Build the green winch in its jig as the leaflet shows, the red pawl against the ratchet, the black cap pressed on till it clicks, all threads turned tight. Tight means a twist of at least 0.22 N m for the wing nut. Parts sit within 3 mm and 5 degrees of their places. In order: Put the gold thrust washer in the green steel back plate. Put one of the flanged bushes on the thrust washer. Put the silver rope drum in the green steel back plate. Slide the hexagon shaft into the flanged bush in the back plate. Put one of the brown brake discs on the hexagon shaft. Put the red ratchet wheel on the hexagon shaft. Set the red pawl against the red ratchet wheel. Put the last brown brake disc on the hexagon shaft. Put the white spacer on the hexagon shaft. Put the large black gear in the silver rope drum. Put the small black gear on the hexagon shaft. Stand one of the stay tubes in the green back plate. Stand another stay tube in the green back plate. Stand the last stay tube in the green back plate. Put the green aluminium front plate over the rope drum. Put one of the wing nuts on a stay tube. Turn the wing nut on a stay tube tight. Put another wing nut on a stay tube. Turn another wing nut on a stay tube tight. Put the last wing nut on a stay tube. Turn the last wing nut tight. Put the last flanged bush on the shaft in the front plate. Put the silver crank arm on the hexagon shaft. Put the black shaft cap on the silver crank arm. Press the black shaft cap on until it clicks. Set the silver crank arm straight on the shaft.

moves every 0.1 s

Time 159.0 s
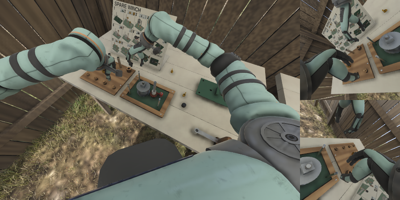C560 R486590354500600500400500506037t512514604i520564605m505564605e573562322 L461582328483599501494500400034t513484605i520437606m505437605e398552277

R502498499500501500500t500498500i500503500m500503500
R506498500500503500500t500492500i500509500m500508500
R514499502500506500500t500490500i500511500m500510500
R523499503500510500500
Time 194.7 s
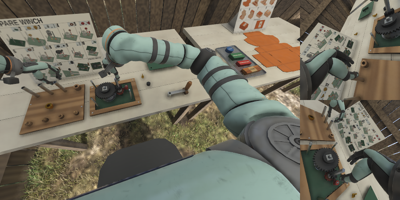C560 R464586331501600500429500570044t513511605i520568605m506568605e552560325 L392594328500600500465500406025t513480605i520442605m505442605e373564237

R510498521500494500500 L482498507500484500500
R514499533500490500500 L486498506501486500500e501501503
R518498542500487501500 L490499504501489501500e502503503
R520498547500485501500 L494503502500493501500
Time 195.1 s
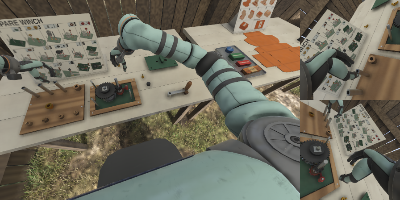C560 R470586347500600499418501557044t513511605i520568605m505568605e559563324 L386594331500600500483500401025t513480605i520442605m505442605e373565237

R521499549501485500500 L497508501
R520499548501485500500 L500509500500499500500
R518499545501486500500 L501507499
R515502537501488500500
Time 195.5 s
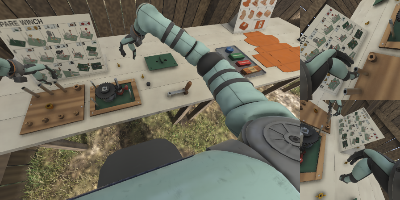C560 R477586367500600499408500538044t513511605i520568605m505568605e560563324 L385599331500600500485500401025t513480605i520442605m505442605e374566236

R512505527501491500500
R508505515501495500500
R505504507501498500500
R502502502501499500500
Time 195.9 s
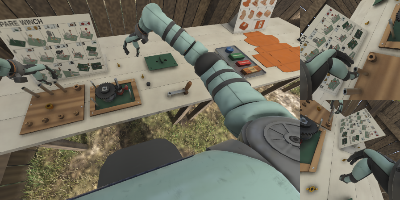C560 R480589374500600500405500532044t513511605i520568605m505568605e558563324 L385598331500600500485500401025t513480605i520442605m505442605e374567236

R501500499
hold
hold
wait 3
L502498500
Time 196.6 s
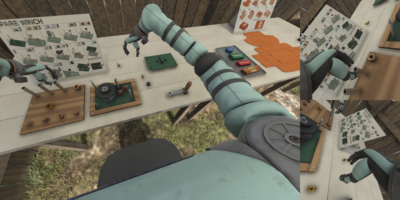C560 R480589374500600500405500531044t513511605i520568605m505568605e558563324 L385598331500600500485500401025t513480605i520442605m505442605e374567236

hold
hold
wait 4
L501504498
L500510498
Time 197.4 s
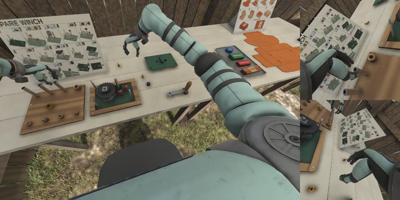C560 R480589374500600500405500531044t513511605i520568605m505568605e558563324 L385599331500600500485500401025t513480605i520442605m505442605e374567236

L500511499
L501508499
L502503499
L502500499
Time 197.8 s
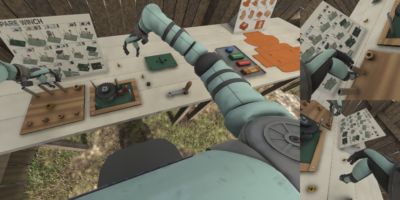C560 R480589374500600500405500531044t513511605i520568605m505568605e558563324 L385604331500600500485500401025t513480605i520442605m505442605e374569236

L501499499
hold
hold
Lt500496500i500503500m500503500
Lt500493500i500505500m500505500
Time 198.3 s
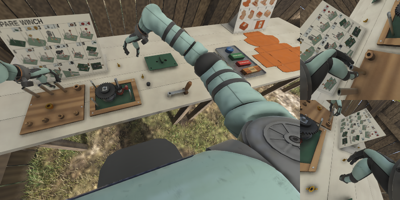C560 R480589374500600500405500531044t513511605i520568605m505568605e558563324 L385604331500600500485500401022t513478605i520444605m505443605e374569236

Lm500505500
Lt500494500i500505500m500505500
Lt500495500i500505500m500505500
Lt500495500i500505500m500505500
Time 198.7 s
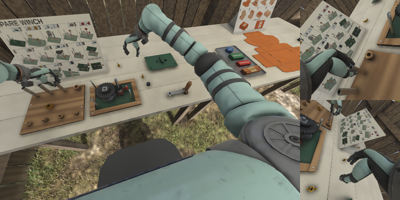C560 R480589374500600500405500531044t513511605i520568605m505568605e558563324 L385604331500600500485500401011t513473605i520449606m505449606e374569236

Lt500498499i500501499m500501499
Lt500493498i500502499m500502499
Lt501490497i499503499m500504498
hold
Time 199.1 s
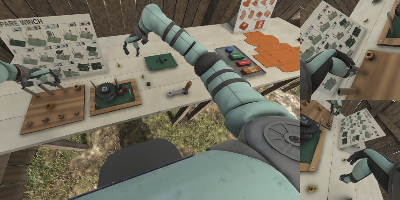C560 R480589374500600500405500531044t513511605i520568605m505568605e558563324 L385604331500600500485500401009t513471605i520449606m505449606e374569236

Li499505499m500505498
Lt500491497
hold
hold
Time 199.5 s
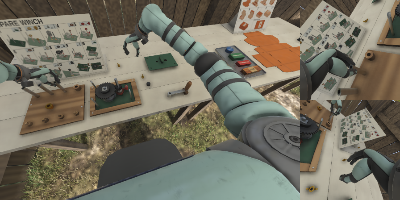C560 R480589374500600500405500531044t513511605i520568605m505568605e558563324 L385604331500600500485500401009t513471605i520449606m506449606e374569236

L501495499
L501491499
L501481499
L502471499
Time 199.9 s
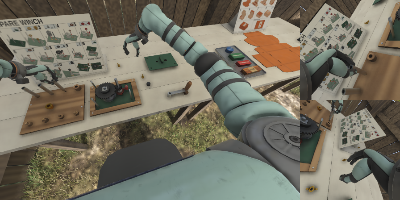C560 R480589374500600500405500531044t513511605i520568605m505568605e558563324 L385598331500600500485500401009t513471605i520449606m506449606e374567236

L505462499
L510457500
L518457500
L527462500
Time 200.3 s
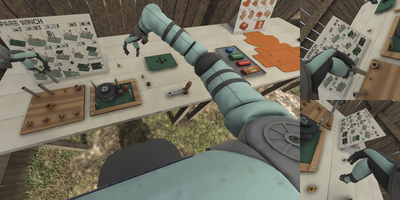C560 R480589374500600500405500531044t513511605i520568605m505568605e558563324 L391581331500600500485500401009t513471605i520449606m506449606e373559239

L537472501
L544482502
L547490502
L548495501
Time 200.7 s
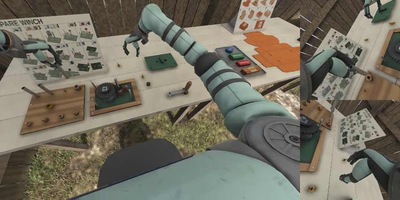C560 R480589374500600500405500531044t513511605i520568605m505568605e558563324 L409575333500600500485500401009t513471605i520449606m506449606e374554245

L546498501e510504522
L543499501e512505523
L536498501
L527498500
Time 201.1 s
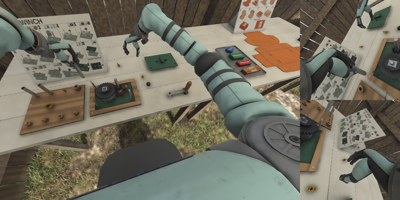C560 R480589374500600500405500531044t513511605i520568605m505568605e558563324 L426575333500600500485500401009t513471605i520449606m506449606e379554254

L517499499
L510500499
L505505499
L502509499
